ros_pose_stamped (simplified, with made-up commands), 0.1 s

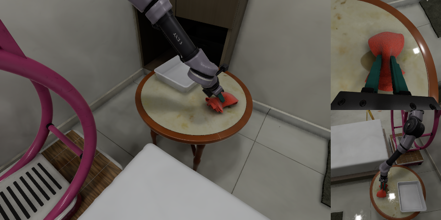R 832 -503 515, 52 -23 -82, -41 -91 0, 19. Camera 221 -648 1065, 54 41 -73, 59 -81 -2
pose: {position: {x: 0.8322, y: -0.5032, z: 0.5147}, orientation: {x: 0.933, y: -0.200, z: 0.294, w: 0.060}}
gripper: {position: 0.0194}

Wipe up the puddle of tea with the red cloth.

pose: {position: {x: 0.8317, y: -0.5065, z: 0.4969}, orientation: {x: 0.932, y: -0.204, z: 0.293, w: 0.061}}
gripper: {position: 0.0101}
